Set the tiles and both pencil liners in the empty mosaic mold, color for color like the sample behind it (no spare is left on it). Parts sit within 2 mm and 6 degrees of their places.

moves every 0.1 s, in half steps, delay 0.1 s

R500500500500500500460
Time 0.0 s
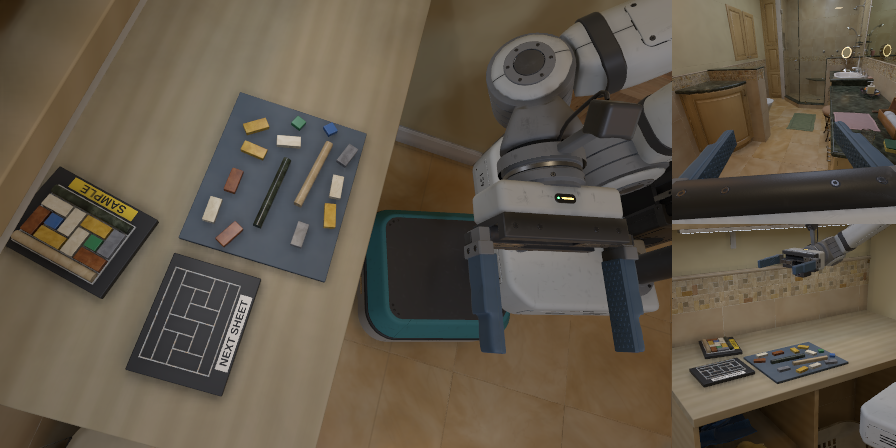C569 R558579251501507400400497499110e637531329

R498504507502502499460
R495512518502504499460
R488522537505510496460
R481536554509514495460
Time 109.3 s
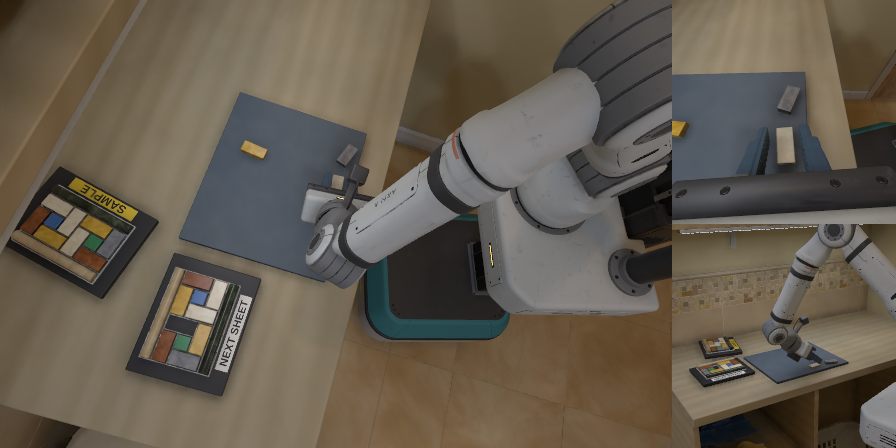C569 R531676329512563577599501484033e569559302

R500510500
hold
R500502500500500500484
hold
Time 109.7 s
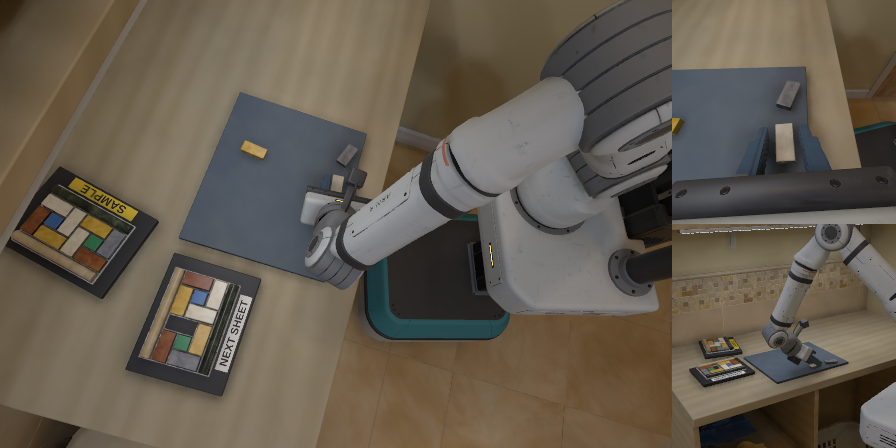C569 R531678329512563577599500484033e567560301

hold
hold
R500496500
R499486498
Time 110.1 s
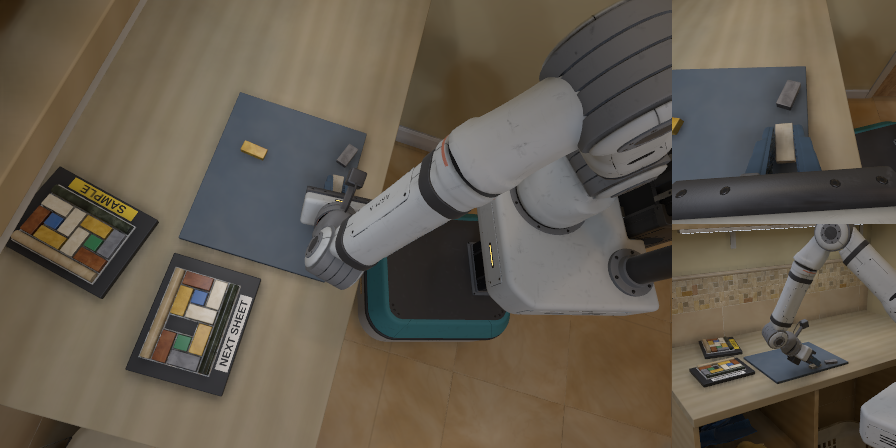C569 R531678329512563577599500484020e567560301

R494474493500496500496
R482460480500488500500
R466452464502478499500
R446452445502464499500
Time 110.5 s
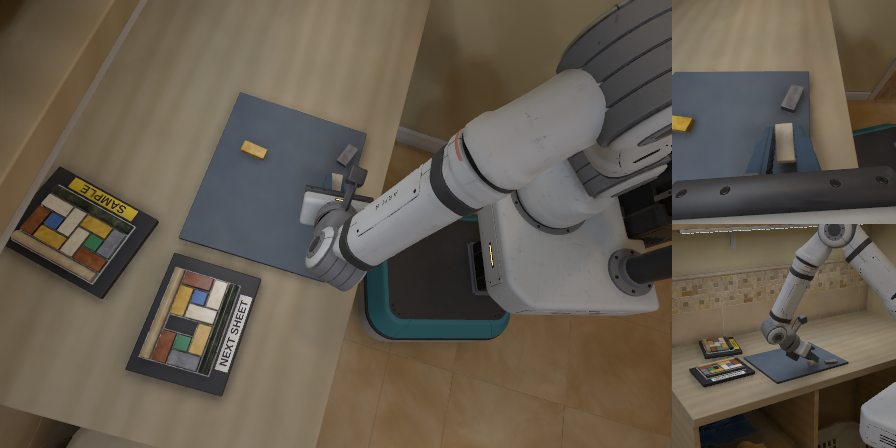C569 R529673327509563577599500488020e570557301

R429458430500452500500
R420466422500446500500
R419476420500446500500
R419484418500446500500
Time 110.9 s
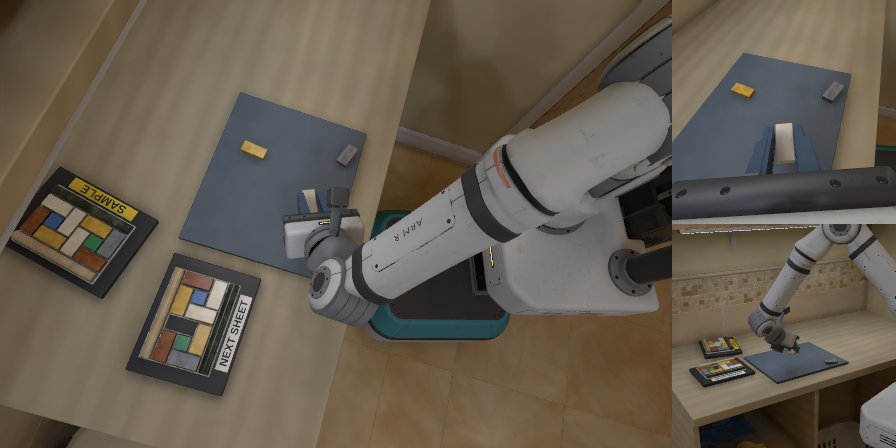C569 R515664312484563576598500521020e576555296

R419490418500446500500
R421494417500446500500
R421500417500446500500
R419504418498446501500
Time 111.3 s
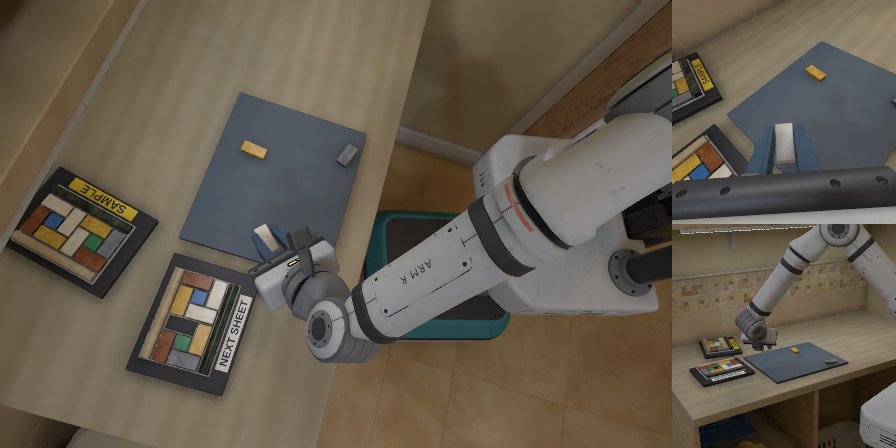C569 R497661295456563564582499558020e577556292

R419510418498446501500
R421516419500446500500
R424524421500446500500
R434532432498454499500
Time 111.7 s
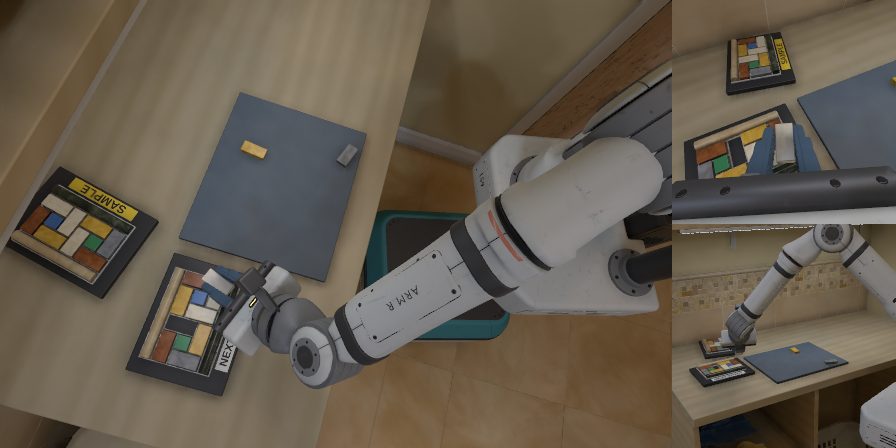C569 R480663276434563541553499585020e574560289

R448538447498464499500
R467536466498476501500
R485530486
R495516497500496500500
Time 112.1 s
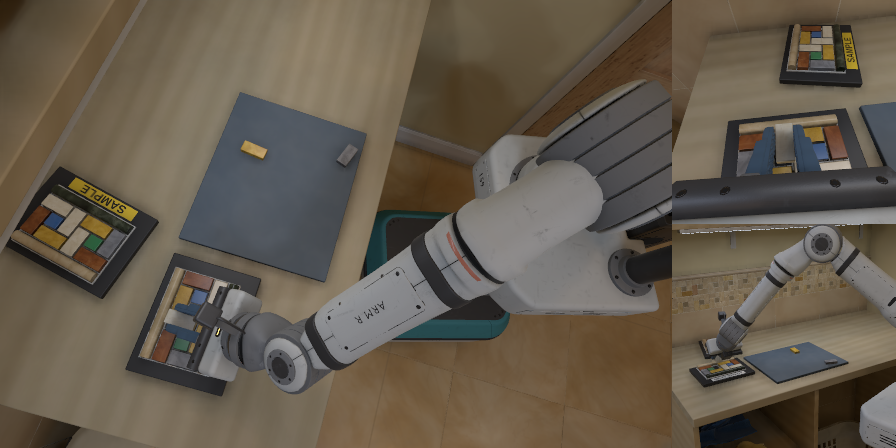C569 R468670264426564522528500596020e568567287

hold
hold
R502502501
hold
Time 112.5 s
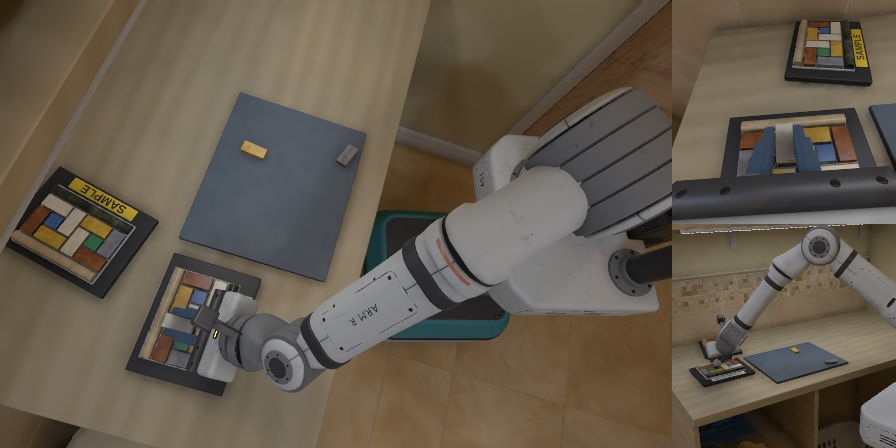C569 R467672264426564520526500597020e567568287

R500504500
R500512500
R500518500498500501500
R500516500
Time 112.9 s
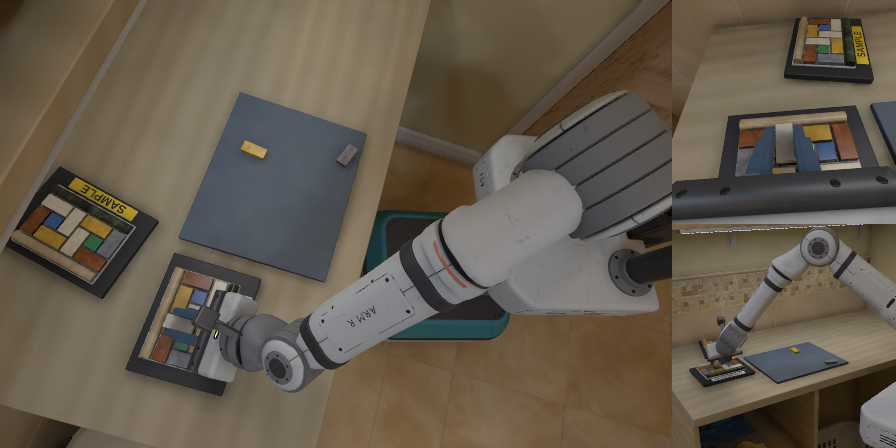C569 R468674264426564520526500596020e566569286

R500510500
R500506500
hold
hold
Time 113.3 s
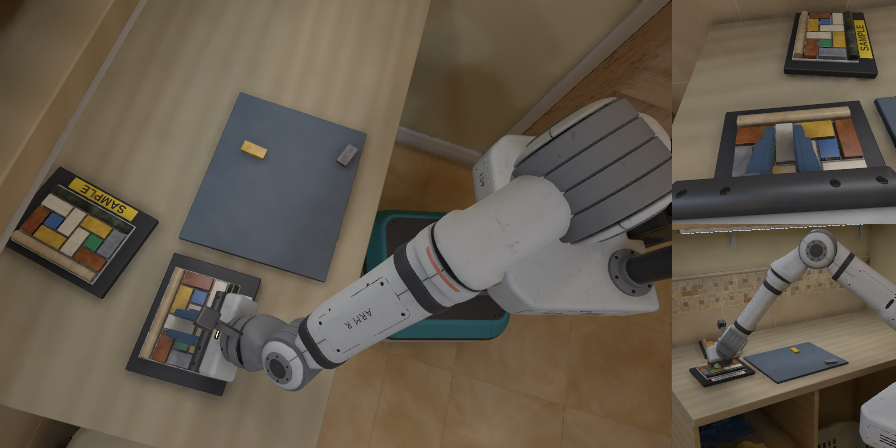C569 R468677264425564520526501596020e565570286

hold
R500500500500500500510
R500500500500500500507
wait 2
R500494500
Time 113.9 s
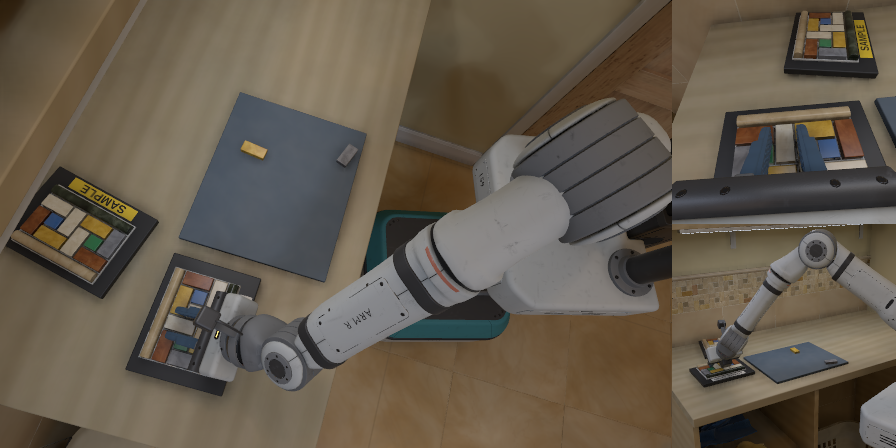C569 R467677264425564520526501596027e565570286

R500486500
R502480499
R502476501
R504466501500500500540
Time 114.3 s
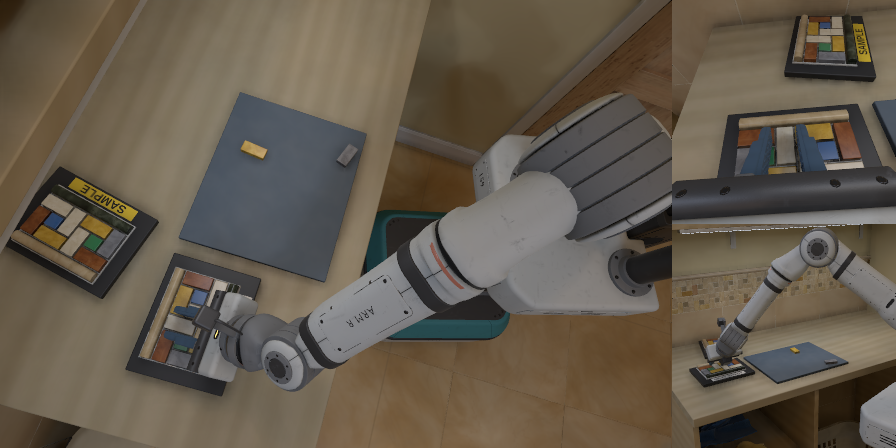C569 R467674264425564520526501597027e566569286

R510452499500500500540
R529442498500500500540
R551438495500500500540
R565450493500500500540
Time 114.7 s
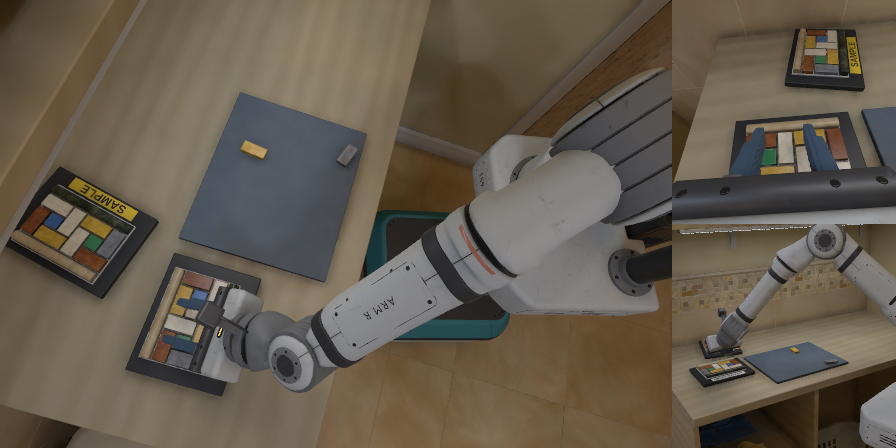C569 R470665264425564520526501597046e571562288

R565470495500500500540
R553488496500500500540
R537496497500500500536
R520498498
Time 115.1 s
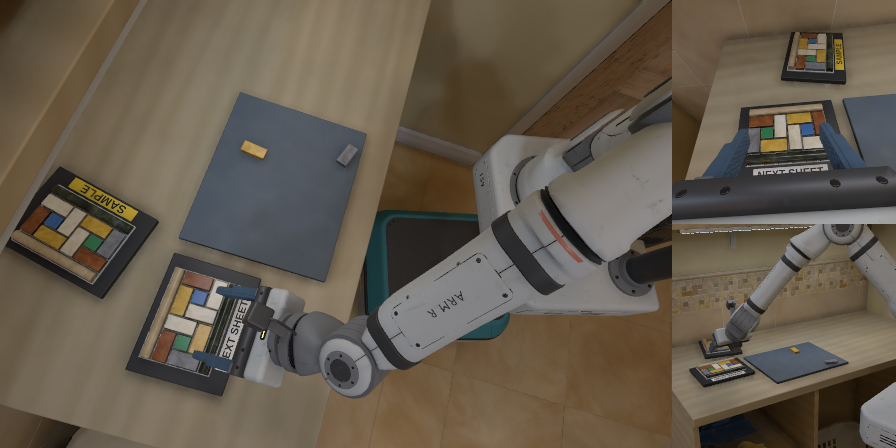C569 R484657262425563519526501597082e581554290

hold
R502500499
hold
hold
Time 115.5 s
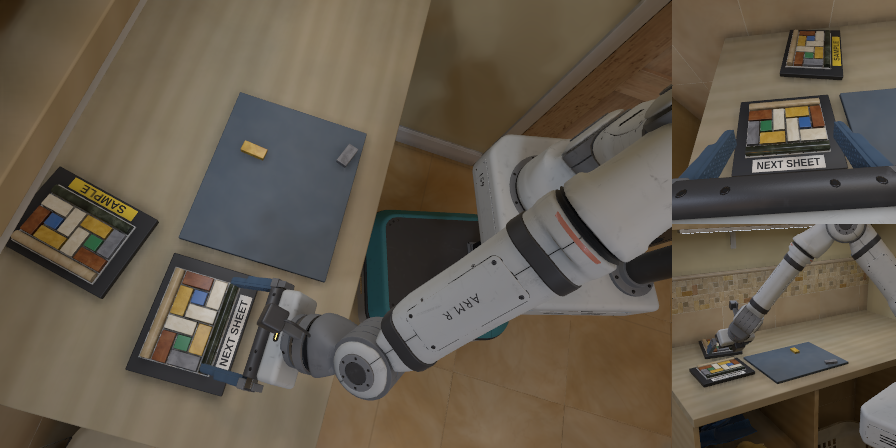C569 R486657262425563519526501597109e583553290

hold
hold
hold
hold
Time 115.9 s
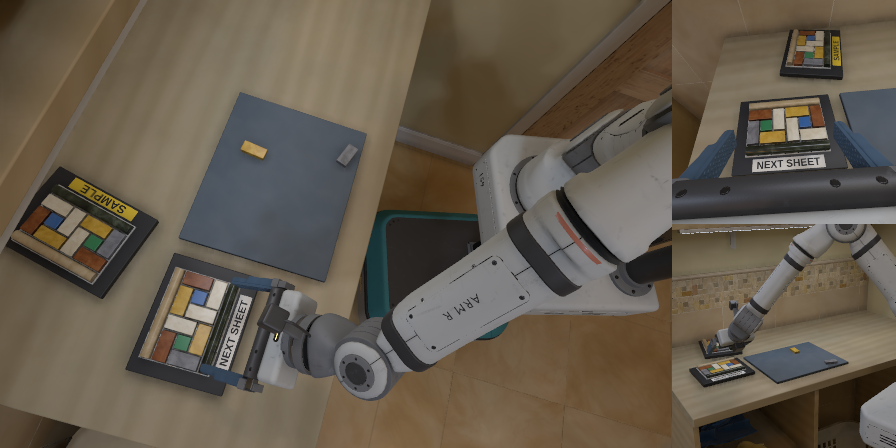C569 R486657262425563520526501597109e583553290

hold
hold
hold
hold
